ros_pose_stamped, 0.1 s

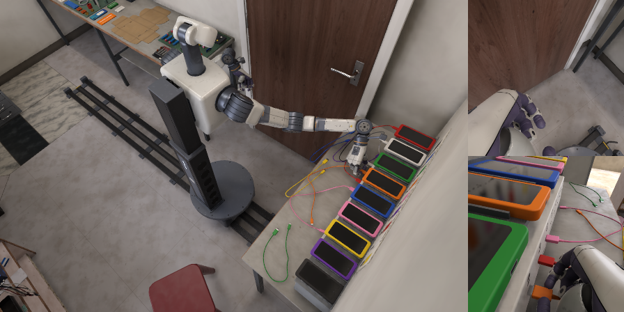R 378 -700 821, -1 -50 -87, -100 0 2, 5, tips 18 33 106, 18 59 108, 7 45 65, -10 42 57, -21 41 52. L 365 64 867, -51 -44 -74, -86 21 46, 14, tips 17 -26 106, 17 -67 108, 7 -43 74, -10 -40 66, -21 -39 60. Base. Camera -451 -867 2104, 31 45 -84, 72 -69 -10
right_pose: {position: {x: 0.3784, y: -0.7000, z: 0.8215}, orientation: {x: 0.685, y: -0.682, z: 0.176, w: 0.186}}
right_gripper: {position: 0.0046}
right_thumb: {thumb_x: 0.0180, thumb_y: 0.0326, thumb_z: 0.1065}
right_index: {index_x: 0.0182, index_y: 0.0594, index_z: 0.1076}
right_middle: {middle_x: 0.0065, middle_y: 0.0449, middle_z: 0.0645}
right_ring: {ring_x: -0.0097, ring_y: 0.0422, ring_z: 0.0573}
right_little: {little_x: -0.0215, little_y: 0.0413, little_z: 0.0518}
left_pose: {position: {x: 0.3645, y: 0.0639, z: 0.8665}, orientation: {x: 0.629, y: -0.689, z: -0.009, w: 0.360}}
left_gripper: {position: 0.0141}
left_thumb: {thumb_x: 0.0171, thumb_y: -0.0262, thumb_z: 0.1062}
left_index: {index_x: 0.0172, index_y: -0.0673, index_z: 0.1078}
left_middle: {middle_x: 0.0065, middle_y: -0.0432, middle_z: 0.0744}
left_ring: {ring_x: -0.0097, ring_y: -0.0399, ring_z: 0.0659}
left_little: {little_x: -0.0214, little_y: -0.0388, little_z: 0.0597}
base: {forward: 0.0000, left: 0.0000, turn_left: 0.000}

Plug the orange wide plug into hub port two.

right_pose: {position: {x: 0.3800, y: -0.7062, z: 0.8221}, orientation: {x: 0.685, y: -0.682, z: 0.177, w: 0.186}}
right_gripper: {position: 0.0000}
right_thumb: {thumb_x: 0.0221, thumb_y: 0.0600, thumb_z: 0.0870}
right_index: {index_x: 0.0252, index_y: 0.0328, index_z: 0.0861}
right_middle: {middle_x: 0.0065, middle_y: 0.0453, middle_z: 0.0636}
right_ring: {ring_x: -0.0107, ring_y: 0.0432, ring_z: 0.0564}
right_little: {little_x: -0.0214, little_y: 0.0413, little_z: 0.0512}
left_pose: {position: {x: 0.3650, y: 0.0633, z: 0.8665}, orientation: {x: 0.629, y: -0.689, z: -0.009, w: 0.359}}
left_gripper: {position: 0.0145}
left_thumb: {thumb_x: 0.0171, thumb_y: -0.0256, thumb_z: 0.1068}
left_index: {index_x: 0.0171, index_y: -0.0672, index_z: 0.1079}
left_middle: {middle_x: 0.0066, middle_y: -0.0433, middle_z: 0.0746}
left_little: {little_x: -0.0208, little_y: -0.0388, little_z: 0.0591}
base: {forward: 0.0000, left: 0.0001, turn_left: 0.000}
